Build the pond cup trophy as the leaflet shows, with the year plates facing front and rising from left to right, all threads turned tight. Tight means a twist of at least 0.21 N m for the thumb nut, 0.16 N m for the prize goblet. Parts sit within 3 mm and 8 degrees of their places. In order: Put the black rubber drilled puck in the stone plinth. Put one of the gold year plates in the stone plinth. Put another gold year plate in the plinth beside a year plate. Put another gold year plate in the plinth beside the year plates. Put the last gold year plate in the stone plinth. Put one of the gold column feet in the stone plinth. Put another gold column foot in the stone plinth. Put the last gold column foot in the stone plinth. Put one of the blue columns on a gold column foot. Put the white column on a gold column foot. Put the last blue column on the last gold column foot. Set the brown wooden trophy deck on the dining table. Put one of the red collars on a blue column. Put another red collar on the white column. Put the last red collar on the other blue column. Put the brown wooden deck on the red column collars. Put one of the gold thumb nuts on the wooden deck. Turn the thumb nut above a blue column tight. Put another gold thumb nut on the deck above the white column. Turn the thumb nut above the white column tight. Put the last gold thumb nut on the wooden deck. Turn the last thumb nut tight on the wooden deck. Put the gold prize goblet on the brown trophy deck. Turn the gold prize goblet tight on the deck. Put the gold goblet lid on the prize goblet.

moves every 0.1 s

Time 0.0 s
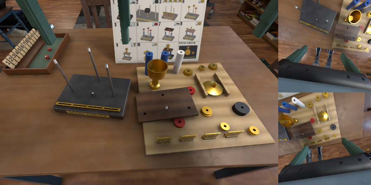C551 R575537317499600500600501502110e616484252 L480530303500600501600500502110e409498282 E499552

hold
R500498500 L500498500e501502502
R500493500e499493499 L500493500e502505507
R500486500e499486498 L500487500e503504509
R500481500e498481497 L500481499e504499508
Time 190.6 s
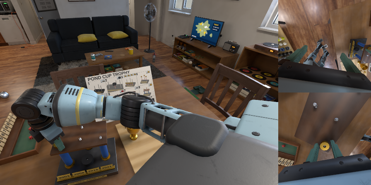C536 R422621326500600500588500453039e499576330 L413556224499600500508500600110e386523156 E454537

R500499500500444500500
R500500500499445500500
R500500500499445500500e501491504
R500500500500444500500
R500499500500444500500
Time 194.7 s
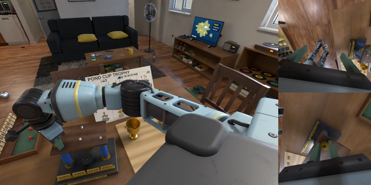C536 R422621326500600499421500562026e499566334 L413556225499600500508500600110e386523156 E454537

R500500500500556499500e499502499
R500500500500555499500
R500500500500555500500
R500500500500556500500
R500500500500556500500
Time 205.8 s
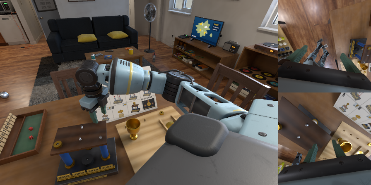C536 R461611354500600499534501594049e535567350 L413556224499600500508500600110e386523156 E454537

R549526535500466500500e549501506
R548527535500466500500e546499503
R547527535500466500500e542499500
R548528535500466500500
R548528534500466500500
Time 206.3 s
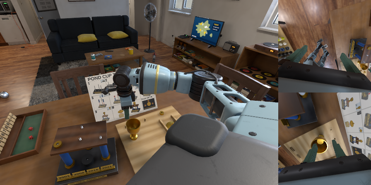C536 R487626373499600499472501596049e559567351 L413555224499600500508500600110e386523156 E454537

R548528534500467500500
R547528535501466500500
R547528535501466500500
R547527535500466500500
R548527535500466500500
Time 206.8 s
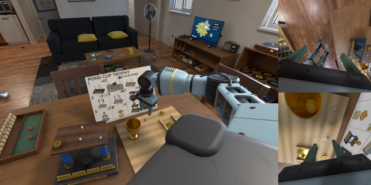C536 R513641392499600499421500561049e573568348 L413555224499600500508500600110e386523156 E454537

R548528535501466500500
R546527534501467500500e503503498
R544525532500468500500e496505500
R536520527501473500500
R526516519501480500500
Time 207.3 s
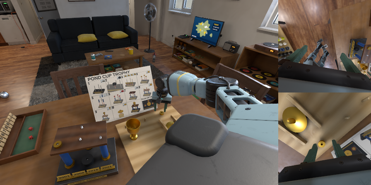C536 R535654408500600499401500511049e573571347 L413555224499600500508500600110e386523156 E454537

R515509511501488500500
R506504504
hold
hold
R500507500
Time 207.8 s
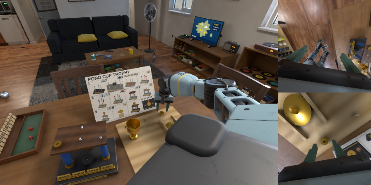C536 R538656410500600500400500504049e572572347 L413555224499600500508500600110e386523156 E454537

R501515500
R500519499
R500517499
R500510500
hold
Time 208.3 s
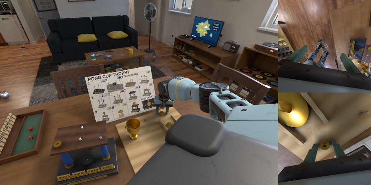C536 R538663410500600500400500504049e569576346 L413555224499600500508500600110e386523156 E454537

hold
R500500500500500500460
R500500500500500500460
R500500500500500500460
R500500500
hold
R500500500500500500460
R500500500500500500469
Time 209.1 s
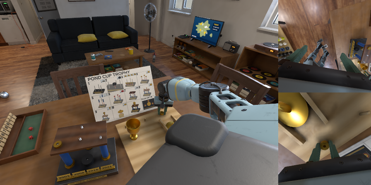C536 R538663410500600500400500504026e568576346 L413555224499600500508500600110e386523156 E454537

hold
hold
hold
R500489500
R497478498499499500500
R484468491500494500500
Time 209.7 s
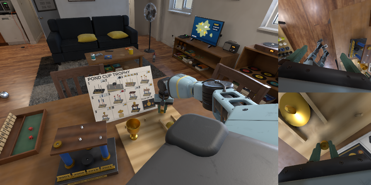C536 R537657409500600500400500502026e571574347 L413555224499600500508500600110e386523156 E454537

R469464481500488500500
R457466473500484500500
R451471470499482500500e497488504
R449474469499481500500
R448473469499481500500
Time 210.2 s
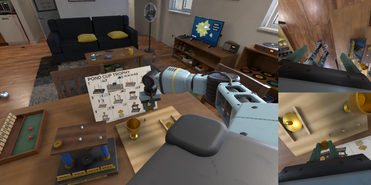C536 R516642396500600500403500475026e573567348 L413555224499600500508500600110e386523156 E454537

R448474468499481500500
R449474468500481500500
R449474468500481500500
R448473469500481500500
R448474469499481500500e464494505
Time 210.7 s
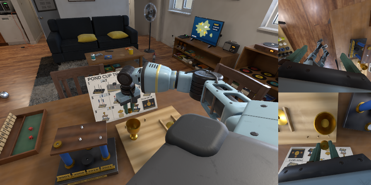C536 R485626377500600500421500439026e560567351 L413555224499600500508500600110e386523156 E454537

R449474468499481500500
R449474468500481500500
R449475468500481500500
R447478468500481500500
R447484468500480500500
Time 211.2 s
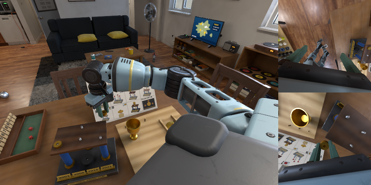C536 R457613360500600499447500415026e536563351 L413555224499600500508500600110e386523156 E454537

R448495468500481500500
R452504471500482501500e455498486
R463508478500486501500
R477508486500491501500
R490506493
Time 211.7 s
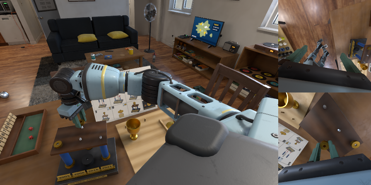C536 R438615349500600499470499405026e516563345 L413555224499600500508500600110e386523156 E454537

R497502498500499500500
hold
hold
R500502500
R500505499
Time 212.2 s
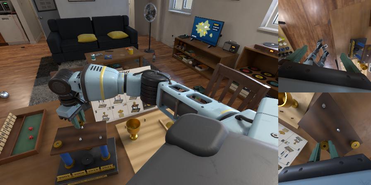C536 R437616348500600499471499404026e515563344 L413555224499600500508500600110e386523156 E454537

R501508499
R501508500
R500505501
R500502500
hold
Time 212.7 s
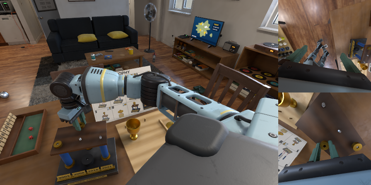C536 R437619348500600499471499404026e515565344 L413555224499600500508500600110e386523156 E454537

R500500500
hold
R500502500
R500503500500504500500
R500503500500523500500
R500501500500543500500
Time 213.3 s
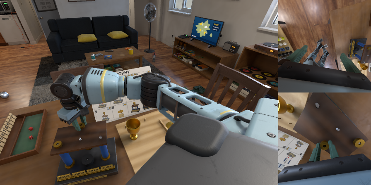C536 R437620348500600500450500414026e515566344 L413555224499600500508500600110e386523156 E454537

R500501500500552500500
R500501500500554500500e501503500
R501501500500555500500
R501501500500555500500
R501501500500555500500
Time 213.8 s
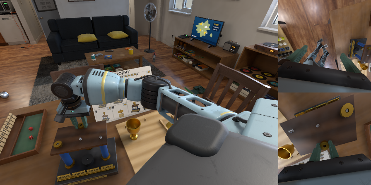C536 R438620348500600499400500497026e515568343 L413555224499600500508500600110e386523156 E454537

R501501500500555500500
R501501499500555500500
R501501499500554500500e500503498
R501501499500554500500
R501501499500555499500
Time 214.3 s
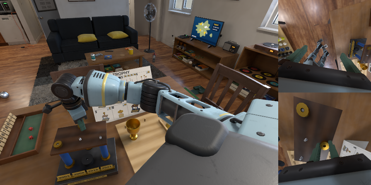C536 R438620348499600499445500583026e515571342 L413556225499600500508500600110e386523156 E454537

R501501499500555499500
R501501499500555500500
R500501499500555500500
R500501498500555500500e499506498
R500501498500554500500
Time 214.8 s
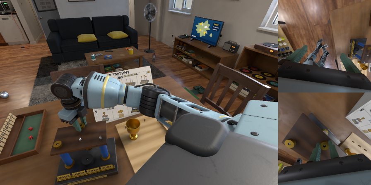C536 R438620348499600500542501591026e514575341 L413556224499600500508500600110e386523156 E454537

R500501498500554500500
R500501499500555500500
R500501499500555500500
R499501499500554500500e497507496
R499501499500554500500
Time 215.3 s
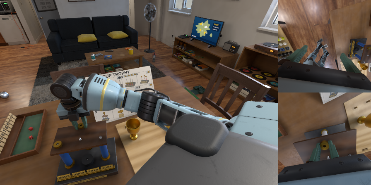C536 R437620348500600500599500512026e513579338 L413555224499600500508500600110e386523156 E454537

R499501499500555500500
R499501499500555500500
R499501499500555500500e497508494
R499501499500554500500
R499501499500554500500
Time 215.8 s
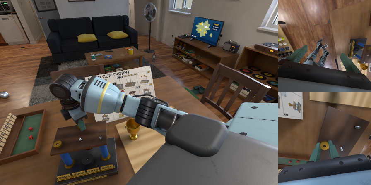C536 R437620348500600500562500422026e511584335 L413555224499600500508500600110e386523156 E454537

R499501500500551500513
R499501500500532500500
R499501499500512500500
R500500500
R500500500500496500500
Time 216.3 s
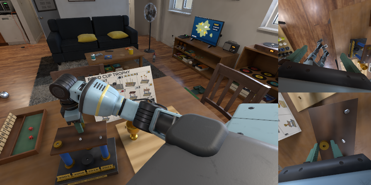C536 R437620348500600500528500404039e510586333 L413555224499600500508500600110e386523156 E454537

R500499500500477500500
R500499500500456501500e505490509
R501499500500446501500
R501500500500444500500
R500500500500444499500
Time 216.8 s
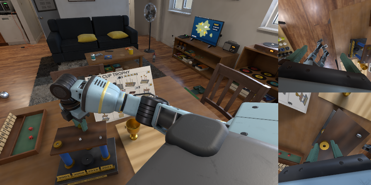C536 R437620348500600500591500458039e512583336 L413555224499600500508500600110e386523156 E454537

R500500500499445500500
R501500500499445500500
R501500500500445500500e504489507
R500500500500444500500
R500499500500444500500
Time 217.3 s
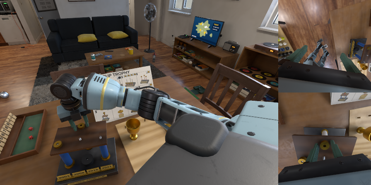C536 R437620348500600500588500547039e513578339 L413555224499600500508500600110e386523156 E454537

R501500500499445500500
R500500500500445500500
R500501500500445500500
R500500500500444500500
R500499501500444500500e502490505
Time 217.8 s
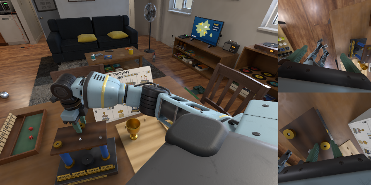C536 R438620347500600499494500600039e514574341 L413555224499600500508500600110e386523156 E454537

R500500501500445500500
R500500501500445500500
R500500500500444500500
R500500500500444500500
R500500500500445500500
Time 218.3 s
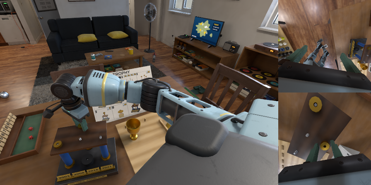C536 R438620348500600500411500546039e515570342 L413555224499600500508500600110e386523156 E454537

R500500500500445500500e500492502
R500500500500444500500
R500499500500444500500
R500501500500445500500
R500500500500445500500
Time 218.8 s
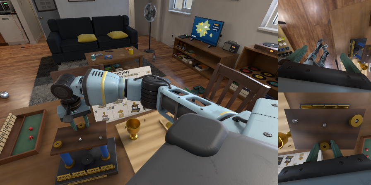C536 R438620348500600500415500447039e515568343 L413556224499600500508500600110e386523156 E454537

R500500500500444500500
R500500500500444500500e500493502
R500500500500448500476
R500499500499468500500
R500500500499488500500
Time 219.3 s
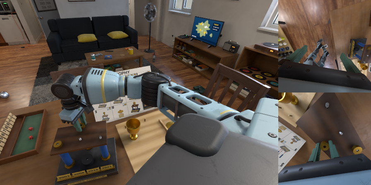C536 R438620348500600499479499402027e515565344 L413555224499600500508500600110e386523156 E454537

R499500499500498500500
hold
hold
hold
R500500500500523500500
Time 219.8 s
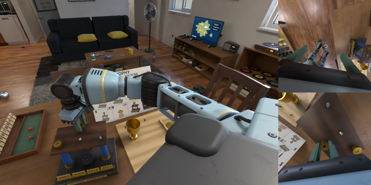C536 R438620348500600500480500402026e515565344 L413555224499600500508500600110e386523156 E454537

R500500500500546500500
R500500500500555500500
R500500500500556500500e500502500
R500500500500556500500
R500500500500556500500
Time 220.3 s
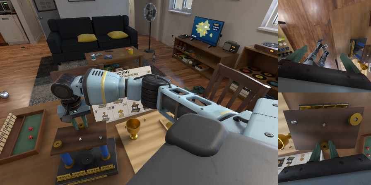C536 R438620348500600499405499469026e515567344 L413555224499600500508500600110e386523156 E454537

R500500500500555500500
R500500500500555500500
R500500500500556500500
R500500500500556500500e499503498
R500500500500556499500
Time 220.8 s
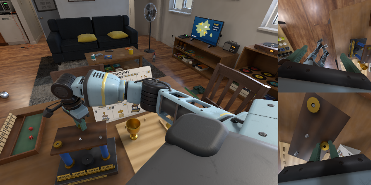C536 R437621348500600499425500566026e515571343 L413555224499600500508500600110e386523156 E454537

R500500500500556499500
R500500500500556500500
R500500499500555500500
R500500499500555500500e499505498
R500500499500556500500
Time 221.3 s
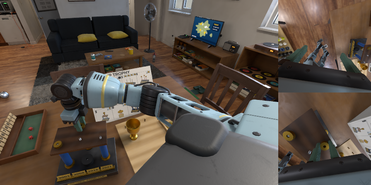C536 R437621348499600500519500598026e514574341 L413556224499600500508500600110e386523156 E454537

R500500499500556500500
R500500499500555500500
R500500499500555500500
R500500499500556500500e498506497
R500500499500556500500
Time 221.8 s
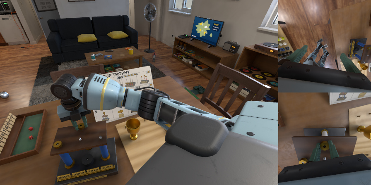C536 R437621348500600500594501534026e513578339 L413555224499600500508500600110e386523156 E454537

R500500499500555500500
R500500499500555500500
R500500499500556500500
R500499499500556500500e497507495
R500499499500556500500
